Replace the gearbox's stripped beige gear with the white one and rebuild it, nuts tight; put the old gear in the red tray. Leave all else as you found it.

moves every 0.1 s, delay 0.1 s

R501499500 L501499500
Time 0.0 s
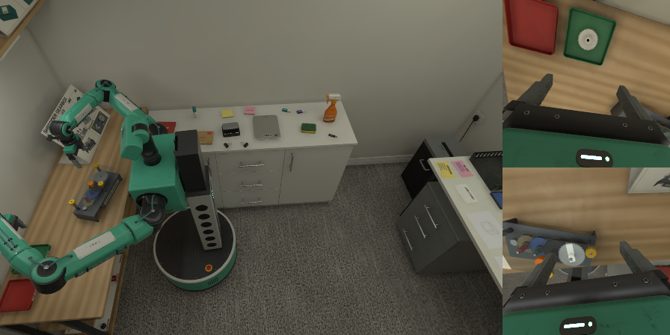C553 R279804497501600500486500599110e299763587 L249804385500600500486500599110e326762333

B500502495
B499505482
B498511465
B498516449
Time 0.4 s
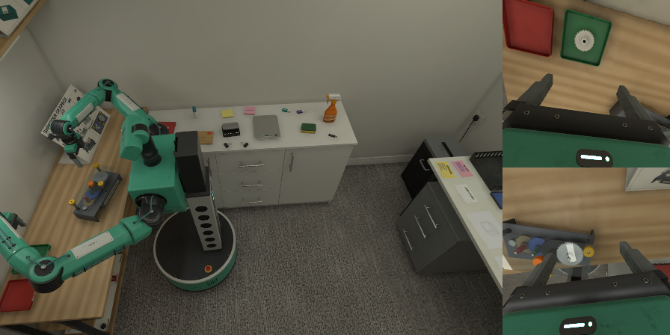C553 R280804500501600501489500599110e302763588 L247805388501600500490500599110e323762334

B498519438
B498520433
B498521432
B498519438
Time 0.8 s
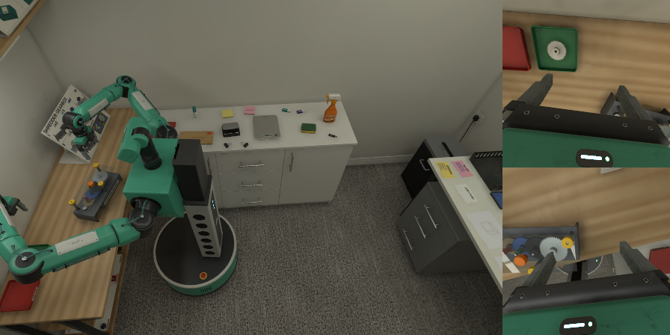C553 R290804513501600500507500600110e325763596 L237804409501600500508500600110e304762341

B498515449
B499511464
B499505482
hold
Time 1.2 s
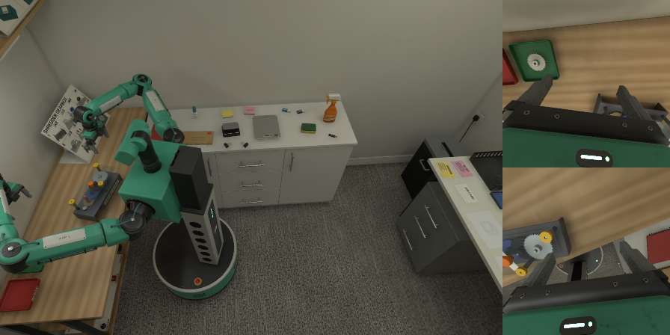C553 R298804522501600500520500598110e347763599 L232804426501600500521500598110e287762351

hold
hold
hold
hold
R504499512 L509500502500518500460
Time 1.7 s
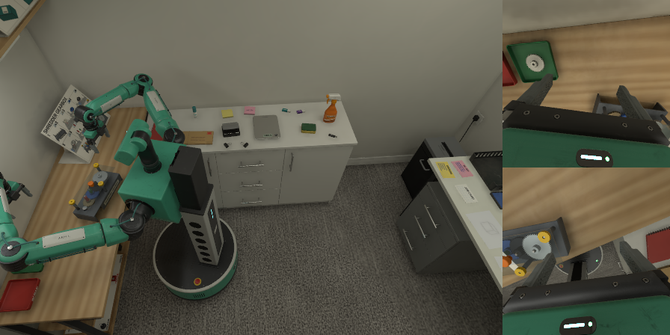C553 R298804522501600500521500598110e348763599 L232804426501600500521500598110e286762352

R507499525500501500500 L516502505500537500460
R510499540 L521502507500547500460e499506498
R512500549500502500500 L521502508500548500460e500504498
R513500553 L521502507500549500472e500505497
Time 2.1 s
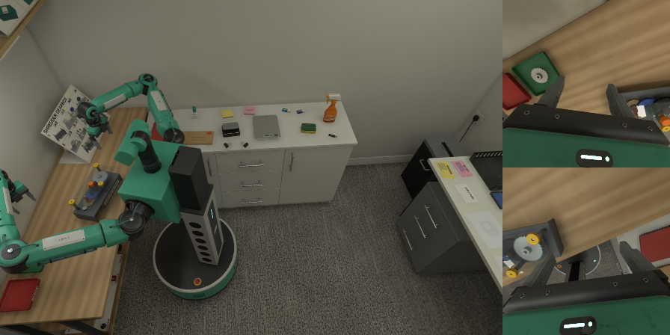C553 R300804531501600500521500598110e356766604 L237805428501600500560500580064e286764350

R513499553500502500500 L520503507500549500500e499506498
R513499553501502501500 L520503506500549500500
R513500553501502501500 L520503507499548500500
R513500553501502500500 L521502507500549500500
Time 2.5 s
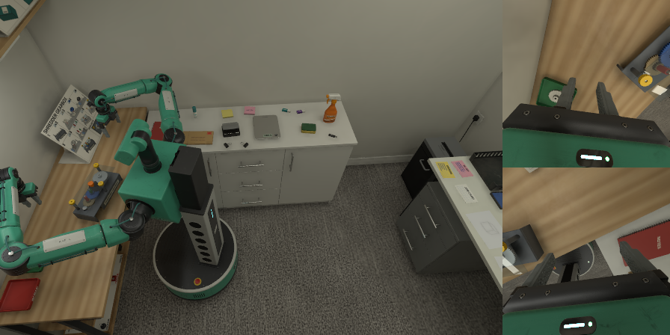C553 R306804554500600500524500597110e374772613 L245807431500600500598500522036e287766349

R512499553500502500500 L521503507500549500500e499504500
R512499552 L520503506500549500500
R512498550501502500500e529509504 L520502506500549500500
R510499540e521505502 L521503506500549500500
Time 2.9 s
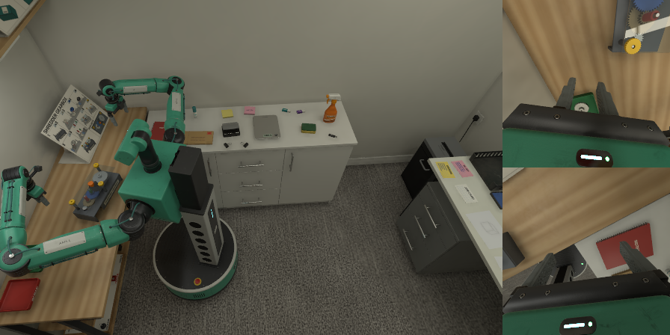C553 R311804576500600499526501597110e390779616 L254808434500600500588500453036e286768348

R507498528501501500500 L521503506500549500500
R504499513 L520503506500549500500
L520503506500549500500e497506503
L520503506500549500500e497505504
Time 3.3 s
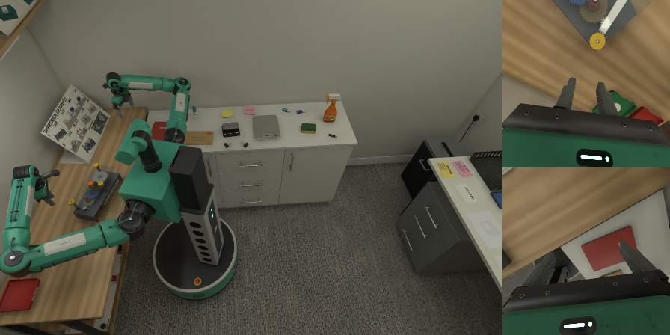C553 R314804589500600499528501596110e397781617 L262809437499600500536500407036e285771348

L521502506500549500500e497505504
L521502506499549500500e496507505
R501498499 L521503507499549499500e495507506
L519504506500546499500e496507505
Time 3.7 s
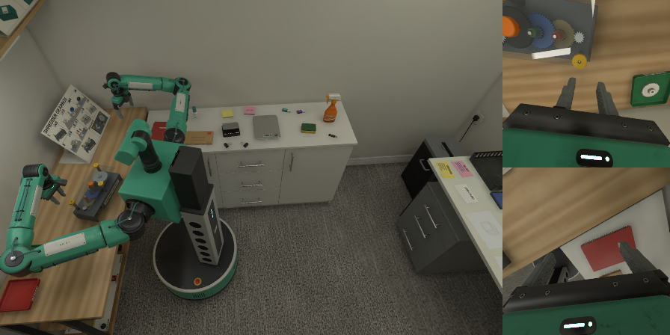C553 R314804589500600500528500596110e397781617 L270811440499600500466500406036e284773350

L516503505500541500500
L510502502500525500500
hold
L501499499
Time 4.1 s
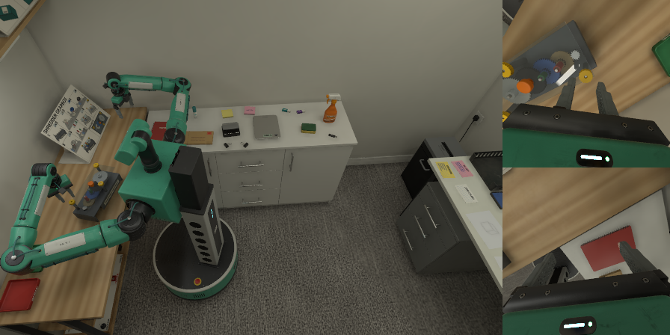C553 R314804589500600500528500596110e397781617 L277812442500600500421499438036e283776351

hold
L501499499500500500500
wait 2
R502498498
hold
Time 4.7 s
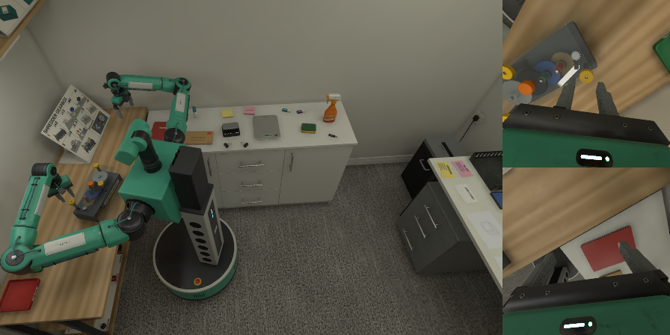C553 R314804589500600500528500596110e397781617 L277812442500600500421500439036e283776352

hold
hold
L501507498
L501514498501500500500
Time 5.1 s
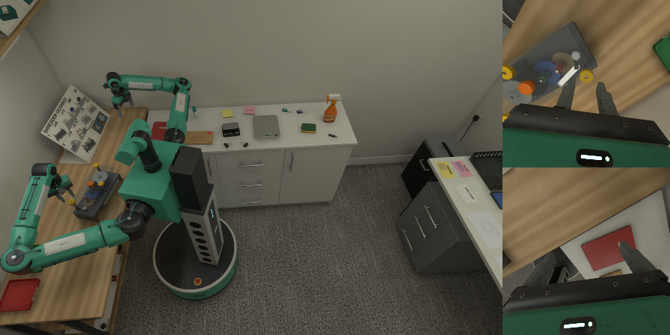C553 R314804589500600500528500596110e397781617 L277812442500600500421500439036e283776352

L501519498
L501518499
L501515499
L501510499
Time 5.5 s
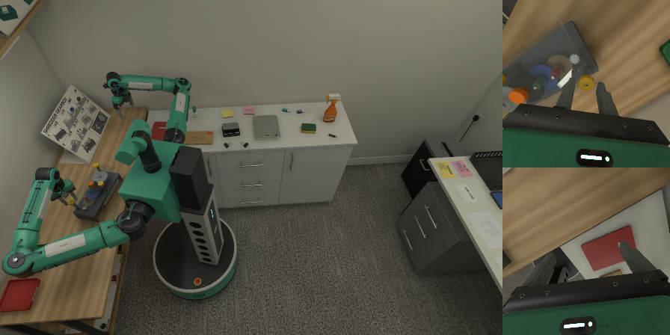C553 R314804589500600500528500596110e397781617 L277820442500600500421500439036e283780350

L501505499
L500502499
hold
L501500499500500500464
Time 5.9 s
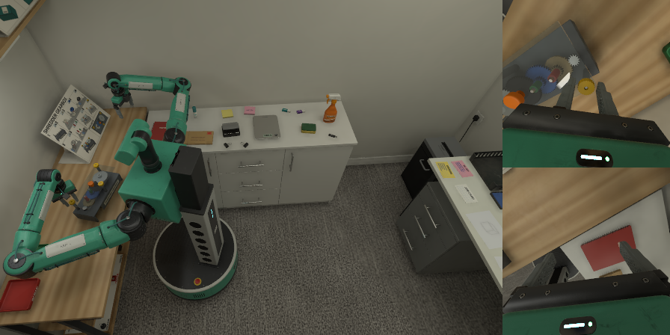C553 R314804589500600500528500596110e397781617 L277822442500600500421500439036e283781350

L501499499
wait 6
L502498498
hold
hold
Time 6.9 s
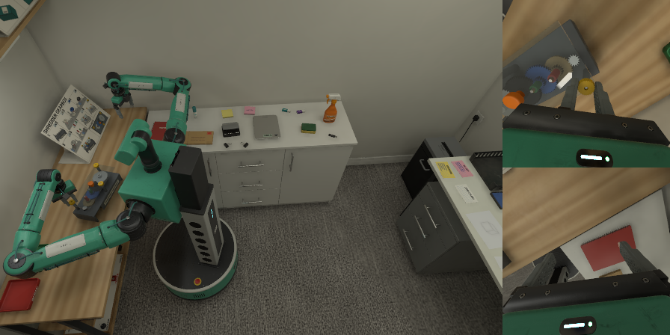C553 R314804589500600500528500596110e397781617 L277822442500600500421500439027e283782350

hold
L502498498500477500500e501494499
L502498498500454500500
L502498498500443500500
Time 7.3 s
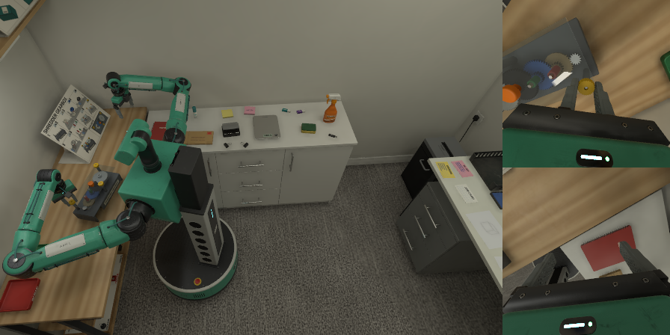C553 R314804589500600500528500596110e397781617 L277822442500600500435500424027e283781350

L502498498500442500500e501493500
L502498498500441500500
L502498498501442500500
L502498498501442500500e502492499
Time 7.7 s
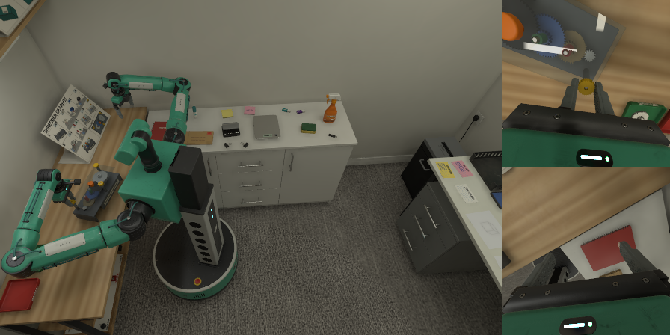C553 R314804589500600500528500596110e397782617 L277822442500600500513500401027e283778350

L502498498501442500500
L502498498501442500500
L502498498501442500500e502492499
L502498498501442500500
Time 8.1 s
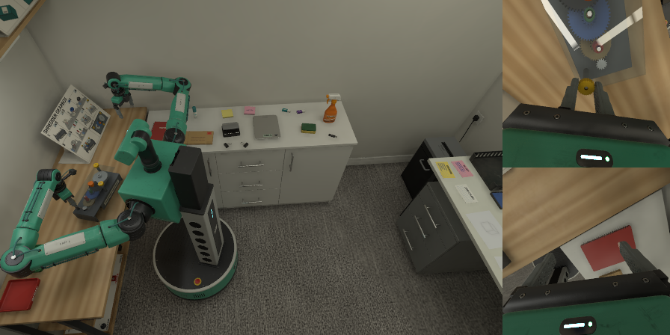C553 R314804589500600500528500596110e397782617 L277822442500600500582500442027e284775350

L502498498501442500500
L502498498500442500500e502491500
L502498498500442500500
L502498498500442500500
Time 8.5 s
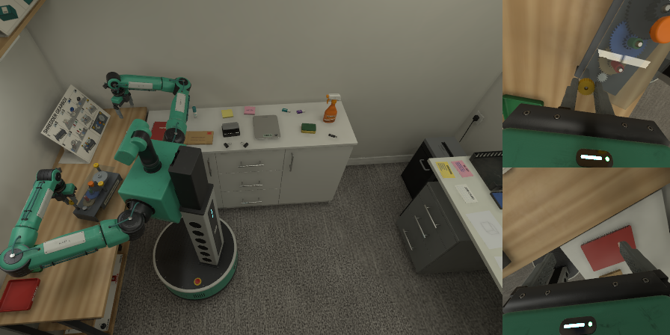C553 R314804589500600500528500596110e397781617 L277822442500600500598500521027e285772349

L502498498500441500500e502490500
L502498498501442500500
L502498498501442500500
L502498498501442500500e503490500
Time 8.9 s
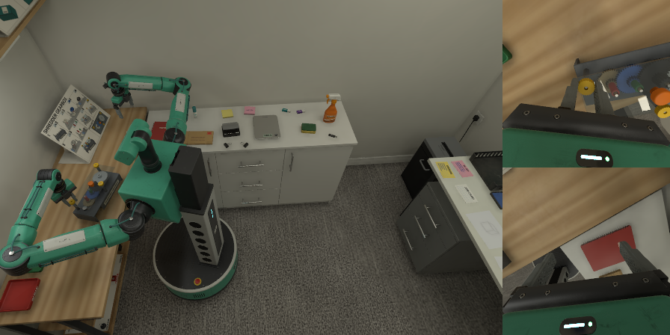C553 R314804589500600500528500596110e397781617 L277822442500600500550500586027e286768349

L502498498501441500500
L502498498501442500500
L502498498501442500500e503490500
L502498498501442500500
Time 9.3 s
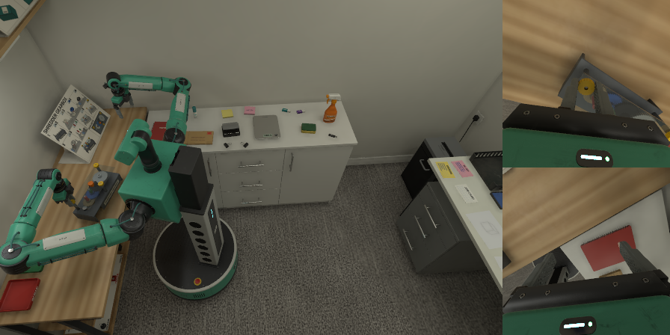C553 R314804589500600500528500596110e397782617 L277822442500600499470500595027e287764350

L502498498501446500500
L502498498501464500500
hold
hold
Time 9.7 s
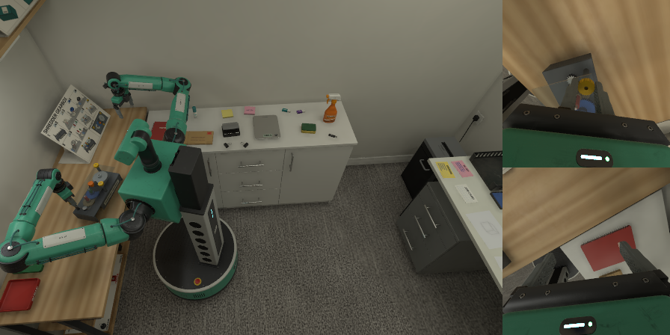C553 R314804589500600500528500596110e397781617 L277822442500600499420501560027e288761350

hold
L502498498501500500510
L502498498501500500507e501498500
hold
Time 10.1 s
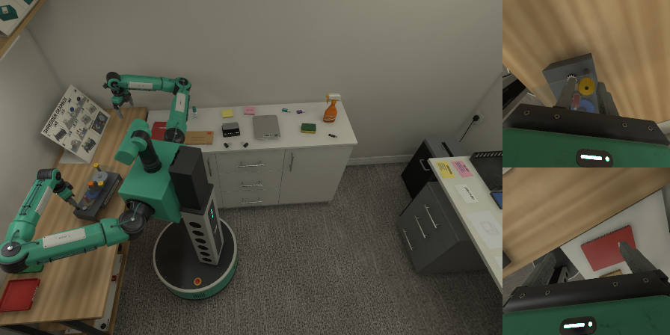C553 R314804589500600500528500596110e397781617 L277822442500600500420500560035e288761350

hold
L500500500500512500500
L500499499500533500500
L501499499500549501500e497509499
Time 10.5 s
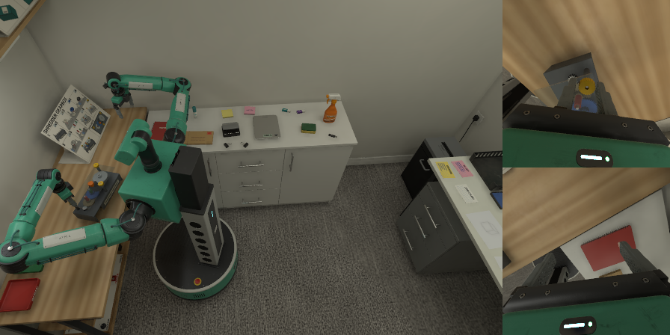C553 R314804589500600500528500596110e397781617 L277822442500600500428500569034e288760350

L501500498500555501500
L501500499500556500500
L501500499499556500500e497509501
L500499499499556500500
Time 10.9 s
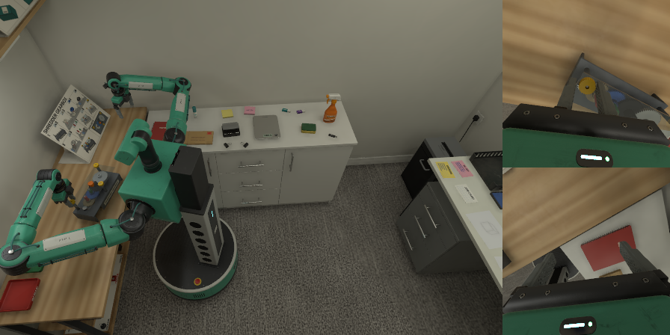C553 R314804589500600500528500596110e397781617 L277822442500600500498500600034e287765349

L501499499500556500500
L501499499500556500500e497509500
L501500499500556500500
L501499499499556500500
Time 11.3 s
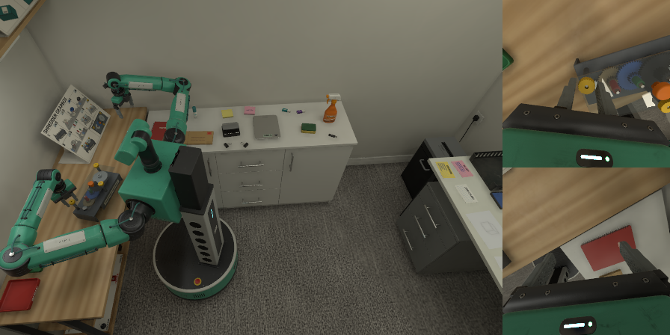C553 R314803589500600500528500596110e397781617 L277822442500600500571500570034e286768349

L501500499499556500500e497509501
L501499499500556501500
L501499499500556500500e498507501
L501499499500556500500
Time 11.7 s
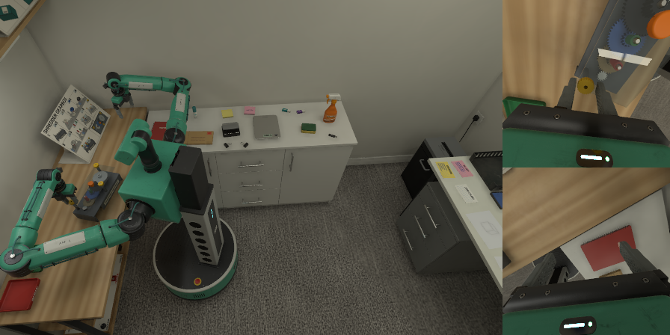C553 R314804589500600500528500596110e397781617 L277822442500600500600500497034e285772349

L500499499500556500500e498506502
L501500499500556501500
L501500499500556501500
L501500499499556500500e498506501
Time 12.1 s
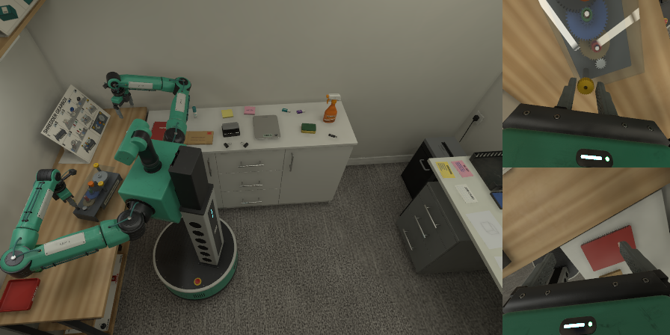C553 R314804589500600500528500596110e397781617 L277822442500600500566500425034e284775349

L500499499499556500500
L501499499500556500500
L501499499500556500500
L501499498500556501500e499505501
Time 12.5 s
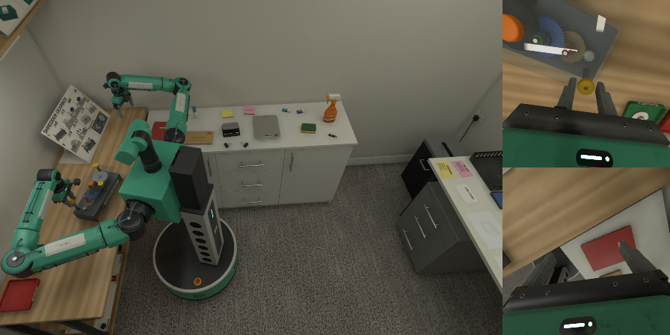C553 R314804589500600500528500596110e397782617 L277822442500600500491500400034e283778350

L501500499500556501500
L501499499500548500500
L501500499500532500500
L500500499500517500500
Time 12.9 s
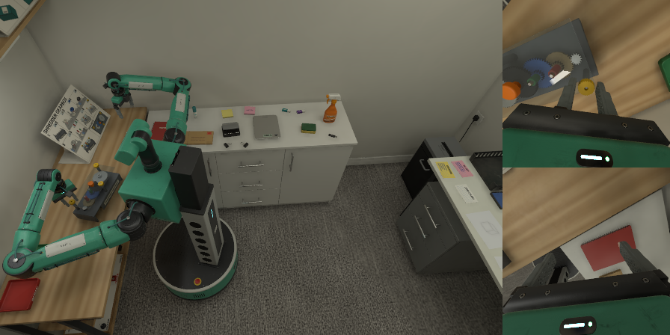C553 R314804589500600500528500596110e397781617 L277822442500600500427500431034e283780350

L501499499500507500500
hold
L501499499
L500500499500500500466
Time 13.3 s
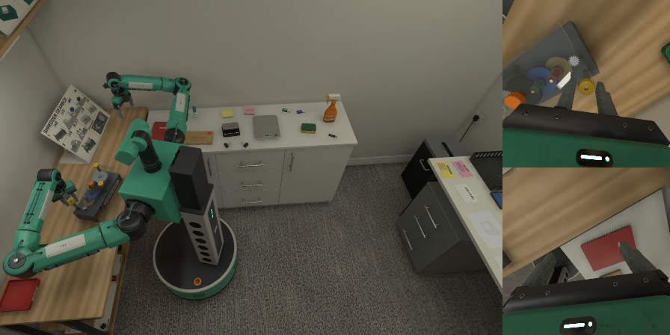C553 R314804589500600500528500596110e397781617 L277822442500600500421500439034e283781350

hold
L501499499
hold
L501499499501487500500
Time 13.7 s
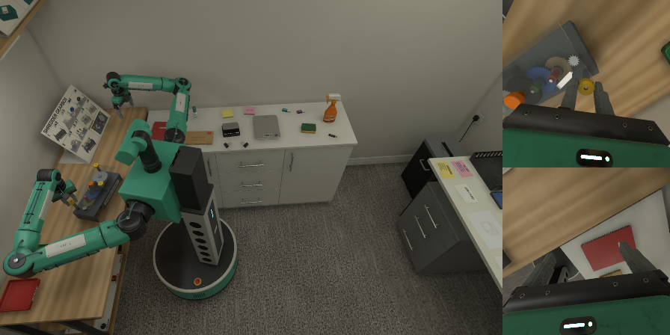C553 R314804589500600500528500596110e397781617 L277822442500600500421500439027e283781350

L501499499501465500500e501495500
L501499499501449500500
L501499499501444500500e502492498
L501499499501443500500
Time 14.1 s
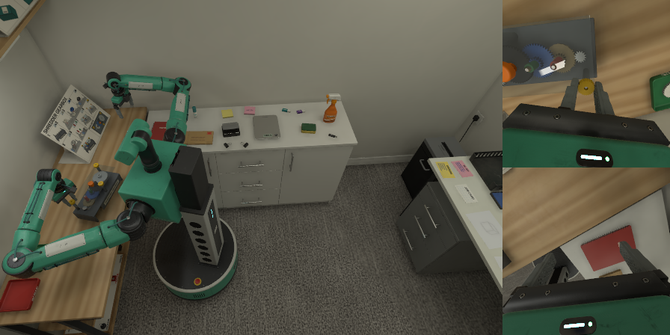C553 R314804589500600500528500596110e397781617 L277822442500600500462500407027e283780350

L501499498501443500500
L501499498501442500500e502492499
L501499498501443500500
L501499498501442500500
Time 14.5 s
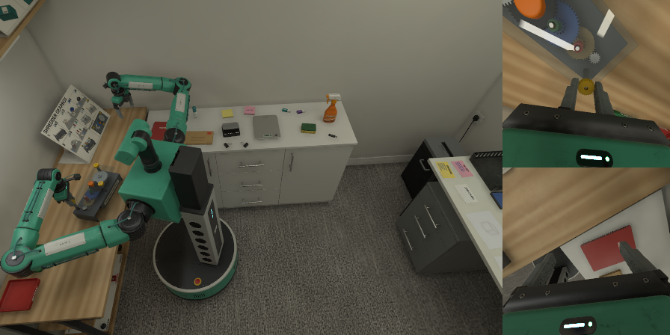C553 R314804589500600500528500596110e397782617 L277822442500600500543500410027e284776350

L501499498501442500500
L501499497501443500500e502493500
L501499497501443501500
L501499497500442501500e503489498
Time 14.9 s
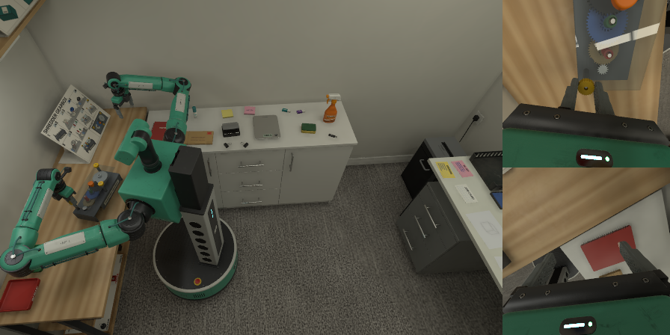C553 R314804589500600500528500596110e397781617 L277822442500600500596500470027e284774350

L502499497500442500500
L502499497500443500500
L502499497500443500500e502491500
L502499497500443500500
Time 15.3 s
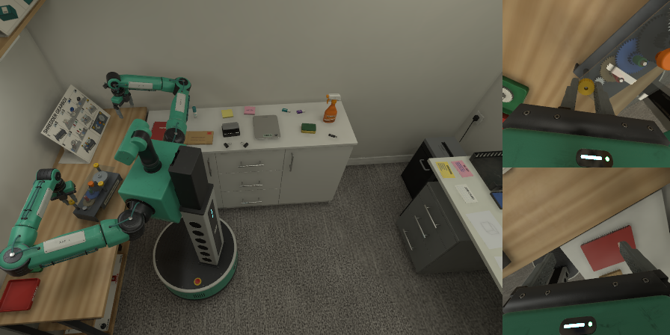C553 R314804589500600500528500596110e397782617 L277822442500600500586500551027e285770349

L502499497500443500500
L503499497500443500500e502491500
L503499498501443500500
L503499498501442500500e503490500
